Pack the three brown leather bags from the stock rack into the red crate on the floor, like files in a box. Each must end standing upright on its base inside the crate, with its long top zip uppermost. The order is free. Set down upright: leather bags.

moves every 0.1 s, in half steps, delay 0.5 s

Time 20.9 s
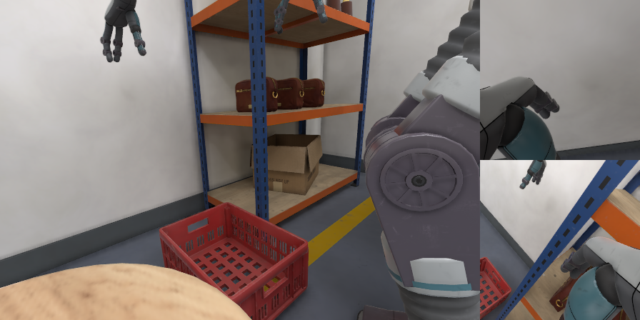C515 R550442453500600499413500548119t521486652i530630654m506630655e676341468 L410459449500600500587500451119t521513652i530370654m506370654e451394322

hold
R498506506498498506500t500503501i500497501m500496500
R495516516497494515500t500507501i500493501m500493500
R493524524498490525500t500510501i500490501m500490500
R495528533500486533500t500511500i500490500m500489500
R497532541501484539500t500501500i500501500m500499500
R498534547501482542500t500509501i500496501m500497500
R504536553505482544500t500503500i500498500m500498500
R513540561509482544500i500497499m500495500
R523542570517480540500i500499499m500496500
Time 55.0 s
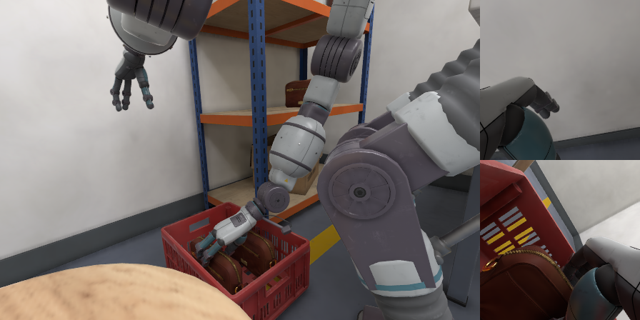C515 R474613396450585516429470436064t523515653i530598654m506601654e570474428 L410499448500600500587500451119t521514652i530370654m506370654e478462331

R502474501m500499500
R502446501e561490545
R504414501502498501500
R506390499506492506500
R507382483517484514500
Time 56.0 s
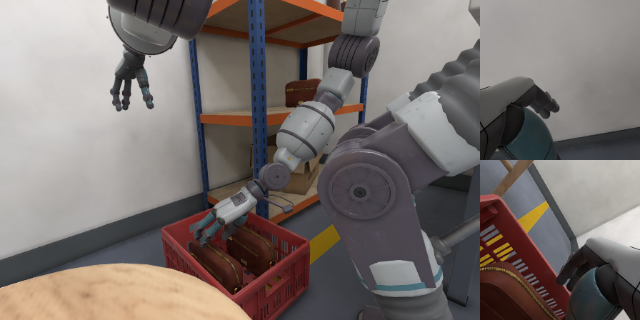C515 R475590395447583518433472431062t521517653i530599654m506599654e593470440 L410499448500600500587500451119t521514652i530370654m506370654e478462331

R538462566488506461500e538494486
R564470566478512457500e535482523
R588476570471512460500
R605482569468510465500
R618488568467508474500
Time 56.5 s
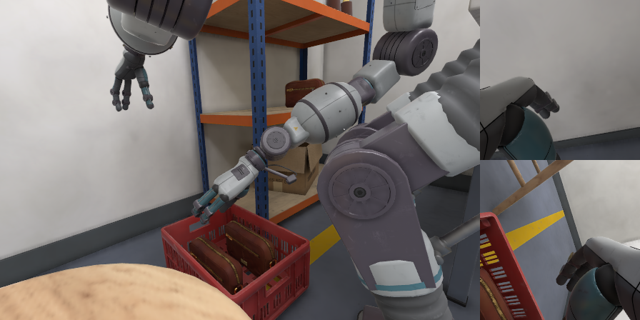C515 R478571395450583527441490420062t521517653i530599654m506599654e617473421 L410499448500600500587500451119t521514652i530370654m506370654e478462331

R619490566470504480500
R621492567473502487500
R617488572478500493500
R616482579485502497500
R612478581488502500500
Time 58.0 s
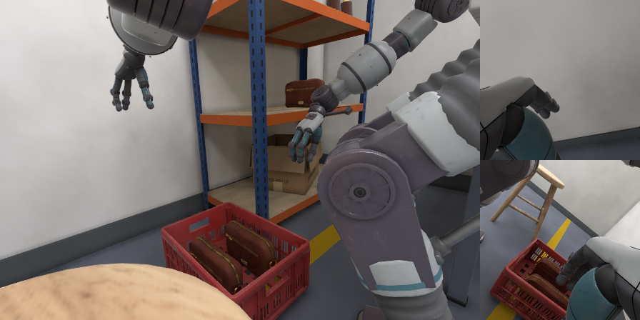C515 R557551449481598489431479431062t521517653i530599654m506599654e661431452 L410499448500600500587500451119t521514652i530370654m506370654e478462331

R584442591510506507500
R583440593509508508500e536464471
R577436594511506509500e531472470
R572432595512506508500
R563430597512506508500
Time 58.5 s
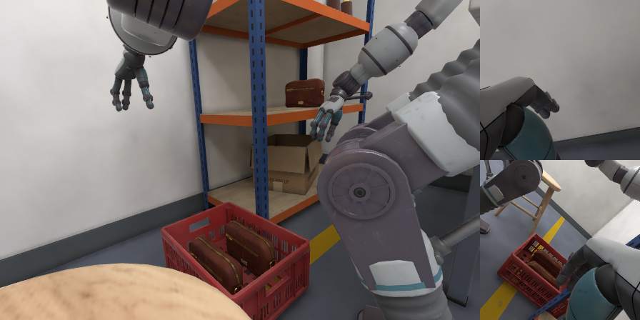C515 R581537471474597497430479432062t521517653i530599654m506599654e675414449 L410499448500600500587500451119t521514652i530370654m506370654e478462331

R558430601512508508500
R549430607512508508500
R542432611512506508500
R527442609513506506500
R514454603513508506500
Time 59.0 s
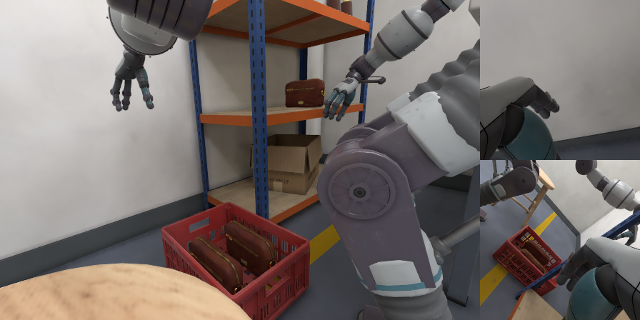C515 R601517498466594507429479433062t521517653i530599654m506599654e685403443 L410499449500600500587500451119t521514652i530370654m506370654e478462331

R502468588511508505500
R495476569508506505500
R495490540
R499498516
hold
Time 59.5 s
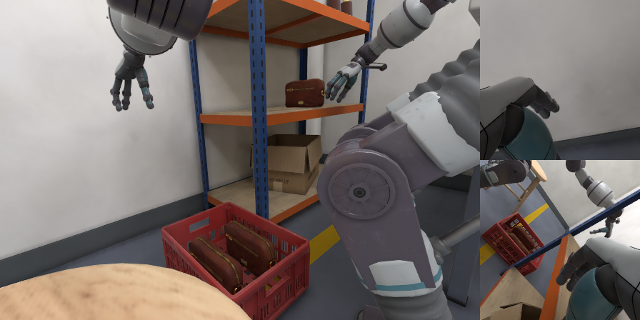C515 R610500525460590519427481434062t521517653i530599654m506599654e683400447 L410499449500600500587500451119t521514652i530370654m506370654e478462331

hold
Rt500498500i500502500m500502500
Rt500495500i500505500m500505500
R500500500t500492500i500509500m500508500
Rt500492500i500508500m500508500
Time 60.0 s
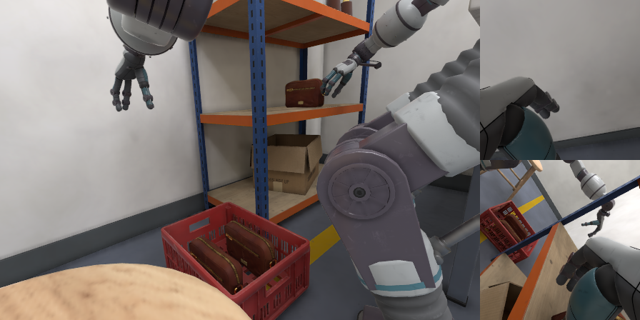C515 R609497535458588523426481435062t521517653i530599654m506599654e680401451 L410499449500600500587500451119t521514652i530370654m506370654e478462331

hold
hold
R499500502i500501500
R491500518505502503500
R480500537509504508500
R464494555508504510500
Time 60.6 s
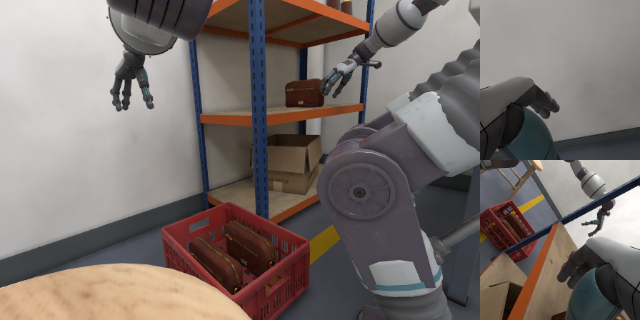C515 R609497535458588523426482435078t521509653i530608654m506608654e680401451 L410499448500600500587500451119t521514652i530370654m506370654e478462331

R452484566509504508500e464524534
R443476572509504508500
R441472571508504505500
R443466568507504504500
R449466560505502503500
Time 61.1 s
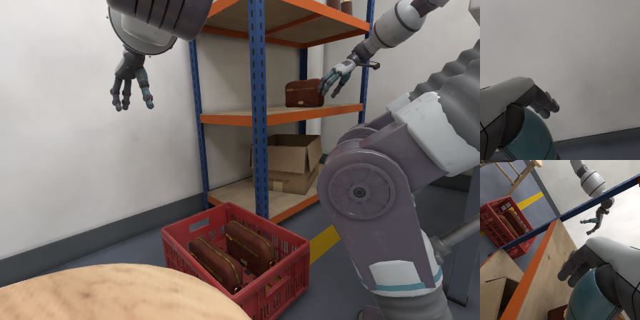C515 R606497540455585527425481436081t521507653i530609654m506609654e677404454 L410499448500600500587500451119t521514652i530370654m506370654e478462331

R460468546505502503500
R470470535505502503500
R483482518
hold
hold
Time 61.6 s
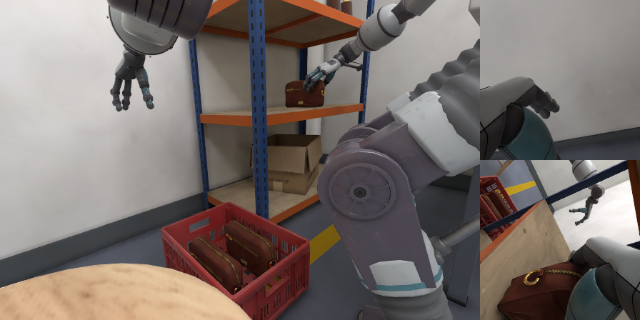C515 R592490558452581533425481437081t521507653i530609654m506609654e667406465 L410499449500600500587500451119t521514652i530370654m506370654e478462331

hold
Rt500503500i500496500m500497500
Rt500506500i500493500m500493500
Rt500509500i500490500m500490500
Rt500511500i500489500m500489500
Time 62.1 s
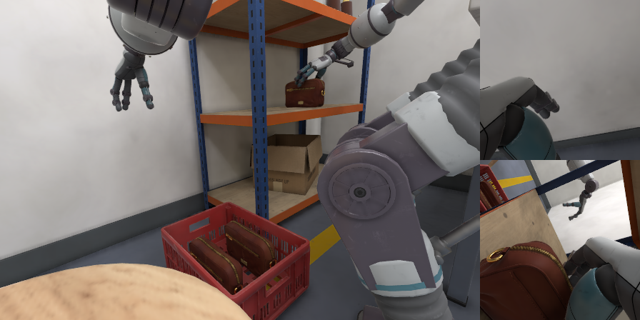C515 R586485565451579536425481437081t521507653i530609654m506609654e664405468 L410499448500600500587500451119t521514652i530370654m506370654e478462331

Rt500511500i500489500m500489500
Rt500510500i500489500m500489500
Rt500504500i500489500m500489500
Rt501504499i500497499m500500499
Rt501514497i500494498m500500499
Rt502524495i500490497m500498498
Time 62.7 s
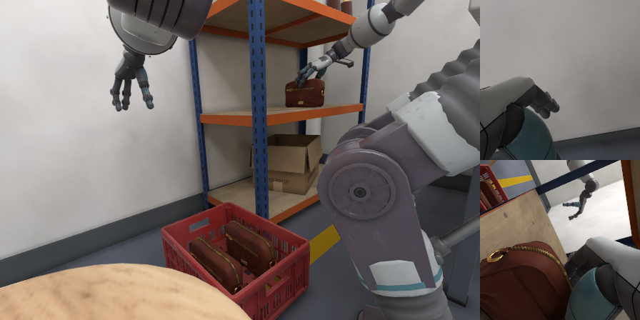C515 R586485565450579536425481437060t521517653i530597655m506598654e664405468 L410499448500600500587500451119t521514652i530370654m506370654e478462331

Rt501520496
Rt501518496i500484497m500490499
Ri500483497m500491499
Rt501512497i500484496m500491499
Rt500513496i500486496m500493499
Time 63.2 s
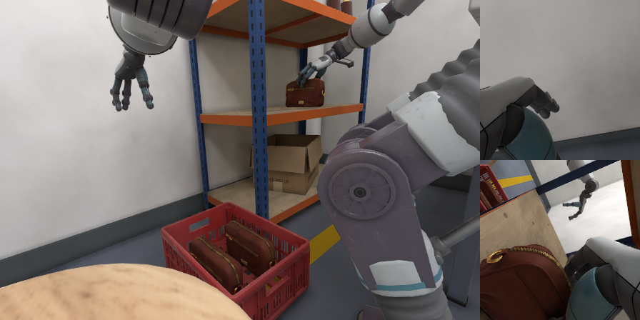C515 R586485565450579536425481437039t522529652i530587653m506590654e664405468 L410499448500600500587500451119t521514652i530370654m506370654e478462331

Rt500514496i500488497m500494500
R504488498499502504500t500514496i500487497
R510466492501504513500t500514496i500486496m500496499
R519450472505510525500t500515496i499486496m500493498
R532448440511516531500
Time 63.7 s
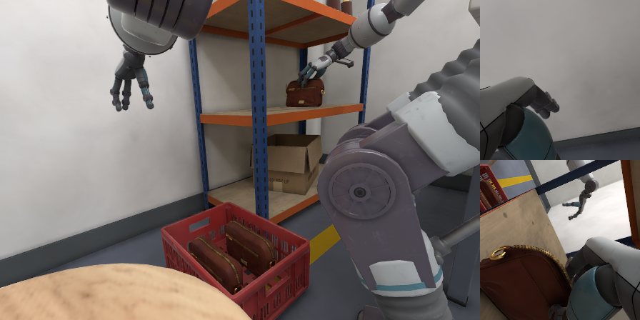C515 R586485565450579536425481437014t523542650i530576652m506578652e664405468 L410499448500600500587500451119t521514652i530370654m506370654e478462331

R544462407512518525500t501516495m501492498
R544476383512514510500t501518494i500485495m501492497
R535490370512506493500m501492497
R526502366509494479500e568458396
R516504367505480470500e557432432
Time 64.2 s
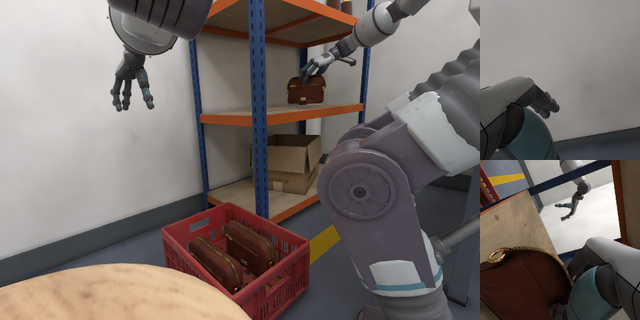C515 R588478561444572540424473441009t522544651i530572653m506574653e673410455 L410499449500600499587500451119t521514652i530370654m506370654e478462331

R506500370503466466500
R498492376500458467500
R487488389495454471500
R481490399490450475500t501518494m500491496
R472494408488448478500
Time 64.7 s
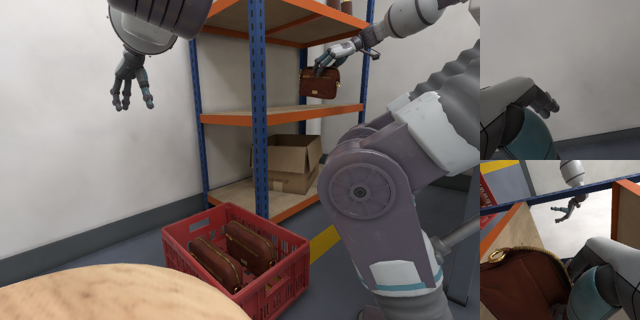C515 R598474530448569550420482443008t522544651i530572654m506573653e692404425 L410499448500600500587500451119t521514652i530370654m506370654e478462331

R465502412485448483500
R456510414479448488500
R448522418474450495500
R435532424470454502500
R423542428465462510500
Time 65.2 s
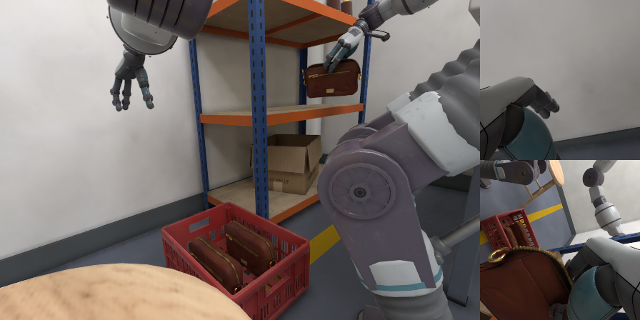C515 R596472500453583530445499417008t522544651i530572654m506573653e697383429 L410499448500600500587500451119t521514652i530370654m506370654e478462331

R413546428461474520500
R414554424461490527500
R427562414467508528500
R442570402474526526500m500490495
R449572395481536518500
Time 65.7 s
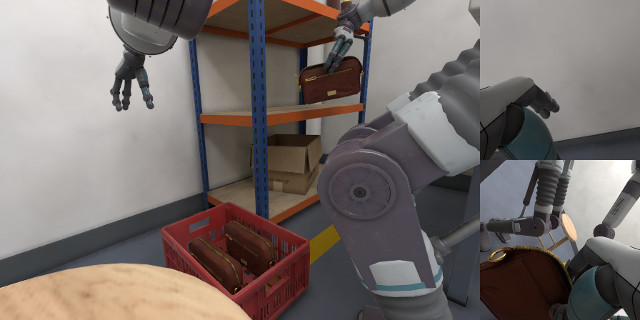C515 R582477477451587493484483403008t522544651i530572654m506573653e685382452 L410499448500600500587500451119t521514652i530370654m506370654e478462331

R449568395488540511500 L500498500
R443560405495538504500
R443552422498534499500t501517495
R450540441498526496500
R464526460498516496500 L500500500
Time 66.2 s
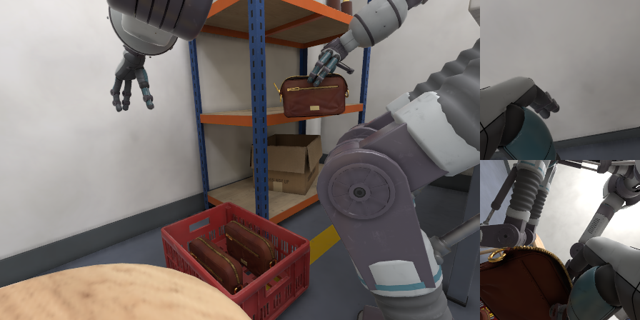C515 R562492453432568473488454412008t522544651i530572654m506573653e679402452 L410499449500600500587500451119t521514652i530370654m506370654e478462331

R483512482
hold
hold
hold
R500500500t500517494m501489494
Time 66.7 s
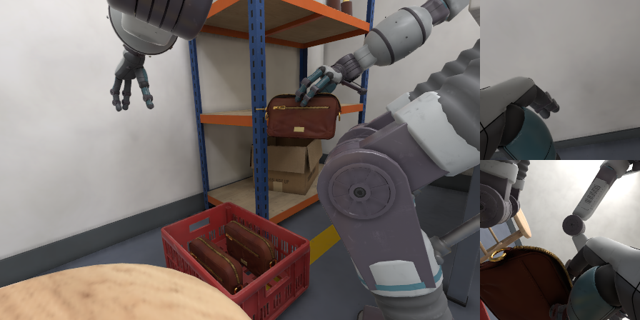C515 R548505433426567490465450421008t522543652i530572654m506572653e682416436 L410499449500600500587500451119t521514652i530370654m506370654e478462331

hold
hold
hold
hold
R472506489498498496500
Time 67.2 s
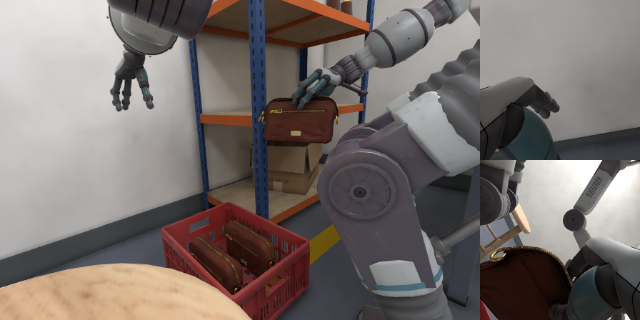C515 R547506432426567491463450422008t522543652i530572654m506572653e681416436 L410499449500600500587500451119t521514652i530370654m506370654e478462331

R441514478494498491500
R409524486492502490500 L500502500
R394534502492508490500e426564543
R382544516494514491500e419576533
R380550519497518491500e415578523
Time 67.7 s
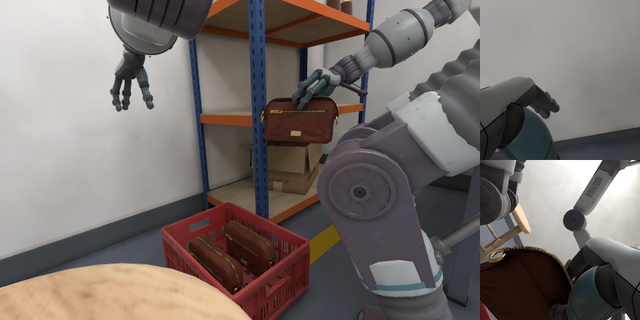C515 R546506432426567491463450422008t522543651i530571654m506572653e681416436 L410499449500600500587500451119t521514652i530370654m506370654e478462331

R380558512497522491500 L500500500
R382566497497526493500
R388574477493528496500t500516495i499487495m500488493
R394576461493528496500
R399576450490528493500
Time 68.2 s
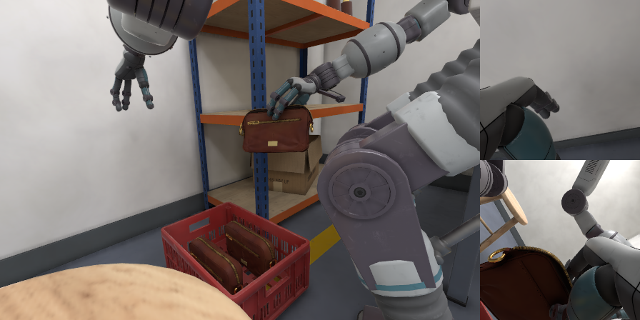C515 R521515431432573491455449427008t522543651i530571654m506572653e661434448 L410499448500600500587500451119t521514652i530370654m506370654e478462331

R400576444486526493500
R399572439483522489500
R401566435484516485500
R417550441489510483500
R435536445492504483500
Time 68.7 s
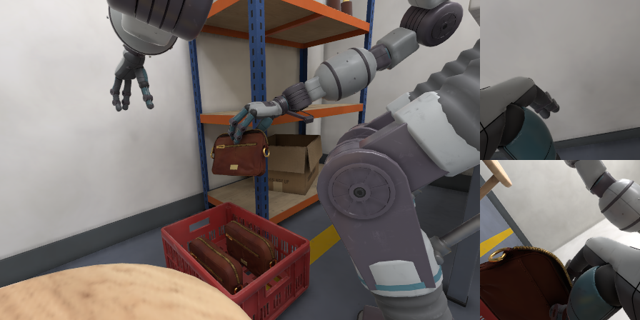C515 R491534427436577502437449441008t522543651i529571654m505572652e639456441 L410499448500600500587500451119t521514652i530370654m506370654e478462331

R451522451497500483500
R466516456502498482500 L500500500
R481512459508496484500
R501508465520494484500
R524506468533490483500
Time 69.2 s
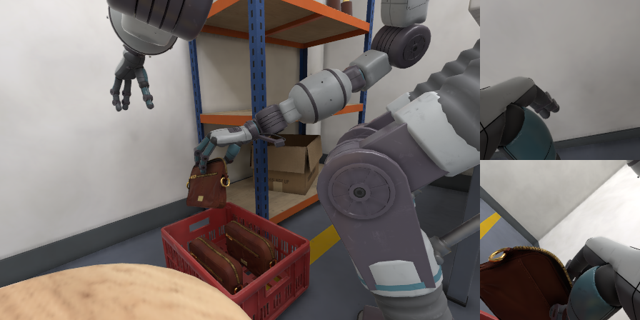C515 R468551412445584501424451458008t521543652i529571654m505572652e614465443 L410499449500600500587500451119t521514652i530370654m506370654e478462331

R553506485544492488500
R578512498550492497500
R588526508543492504500
R582540521531494511500e561510483 L500498500
R563552520518494509500 L500500500
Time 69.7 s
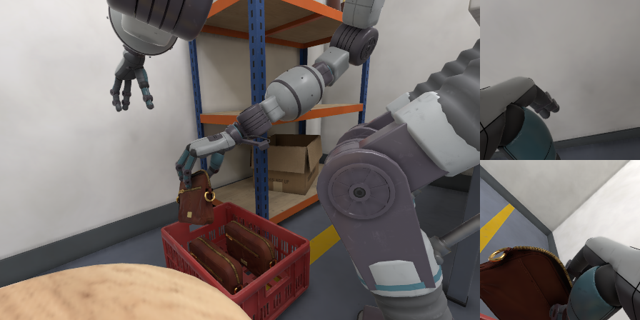C515 R463555401458590508419466452008t521543652i529571654m505572652e588454465 L410499449500600500587500451119t521514652i530370654m506370654e478462331

R541554515508494505500
R517536507503496502500
R508516503 L500500500
hold
hold
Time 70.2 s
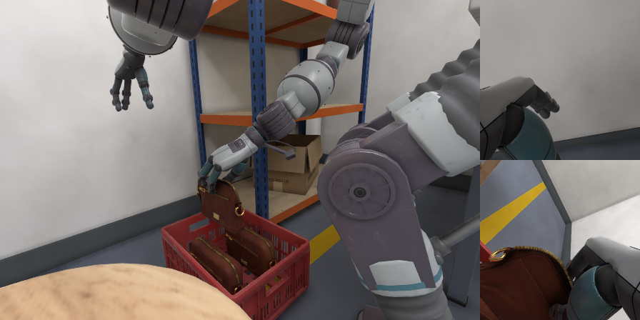C515 R482562404455582536423485439008t521543652i529571654m505572652e597454465 L410499448500600500587500451119t521514652i530370654m506370654e478462331

hold
hold
hold
R498498499
hold
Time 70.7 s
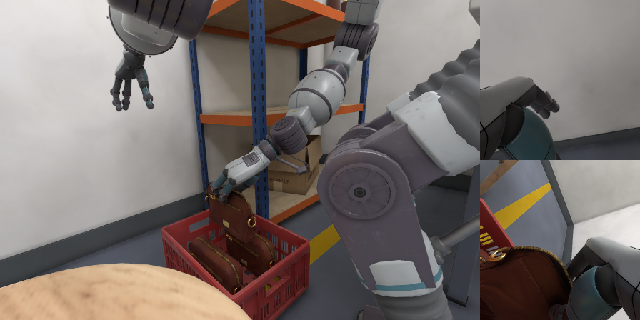C515 R486568406453580537424485436008t522543652i529571654m505572652e599455462 L410499449500600500587500451119t521514652i530370654m506370654e478462331

R498498499
hold
hold
R500520500
R500544500502500501500
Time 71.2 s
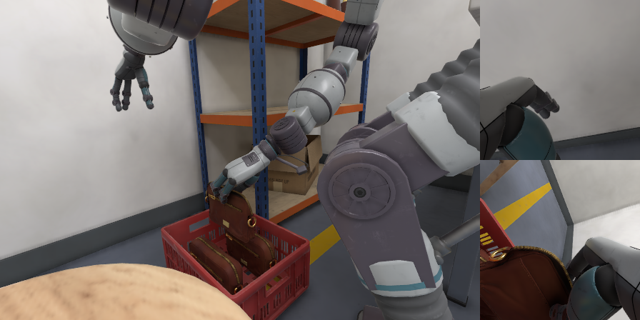C515 R486568406453580537424485436008t522543652i529571654m505572652e599455462 L410499449500600500587500451119t521514652i530370654m506370654e478462331

R503566499503500499500e488530463
R500576500e480532458
R502588501501500498500e474536452
R502594501501498498500e466538446
R503596499e457536445
R500590500501500498500e449532447
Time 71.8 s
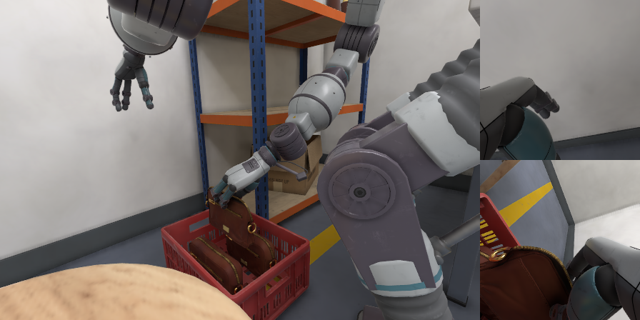C515 R486576405453580538424485436008t522543651i529571654m505572652e597459457 L410499448500600500587500451119t521514652i530370654m506370654e478462331

R501582498
R503574499
R502558501
R500544500
R500522500
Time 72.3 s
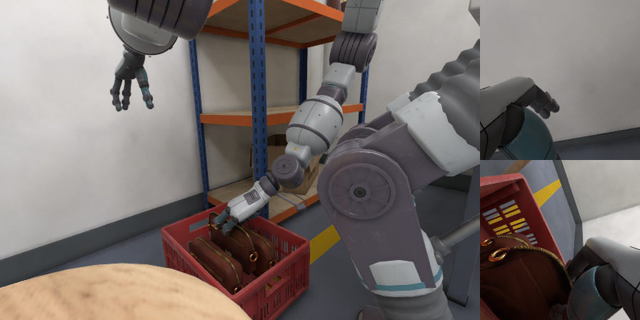C515 R486598406453580538425486435008t522543651i529571654m505572652e590467447 L410499449500600500587500451119t521514652i530370654m506370654e478462331

Rt504521493i500486495m501495500
R505512503
L499502502
hold
Rt504517494i500488495m501494497
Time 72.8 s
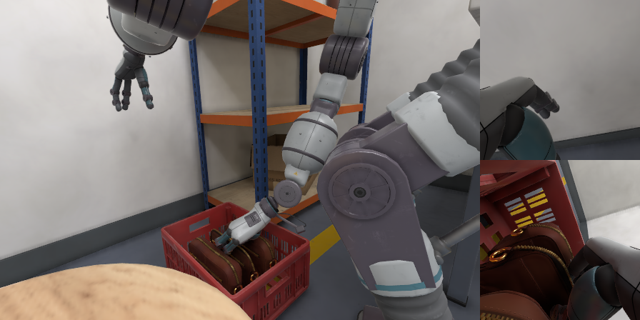C515 R485612405453579539425487436008t519543651i529571653m505571651e578473434 L410499448500600500587500451119t521514652i530370654m506370654e478462331

Rt502507498i500495498m500497499
Rt500499500i499500500m499500500
Ri499500500m499500500
Rt501499500i500501500m500501500
R499504502
Rt502500500i501501500m501501500
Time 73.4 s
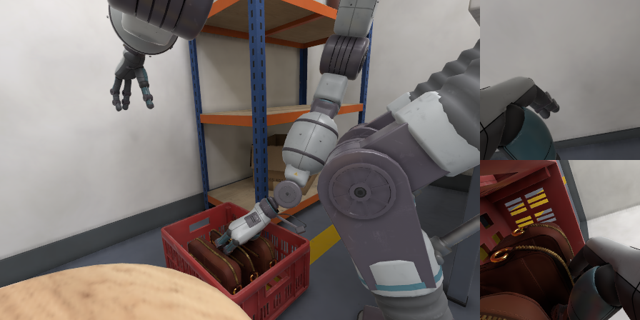C515 R485613405453579539424487436009t519544651i530572654m506574653e578473434 L410499448500600500587500451119t521514652i530370654m506370654e478462331

Rt502496500i500506499m501506499
Rt503489501i500512500m501511500
Rt504484501i500516499m501513499
Rt504481500i500518499m501516499
Rt504481500i500514500m500517499
